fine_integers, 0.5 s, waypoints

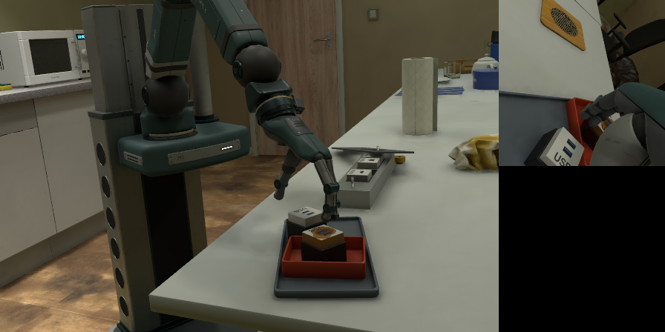R 652 -72 64, 0 -11 -99, 100 1 0, 96, tips 15 -19 119, 21 101 125, 4 101 125. Base. Camera 1216 -565 318, -80 55 -24, 58 81 -8
65242,-7208,6423,21578,21739,-1189,9600,1485,-1919,11924,2119,10083,12542,390,10104,12527,0,0,0

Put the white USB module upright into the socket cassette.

65275,-7171,5204,21568,21718,-1209,6834,1474,-103,12432,2118,8167,12530,393,8189,12541,1,-1,1
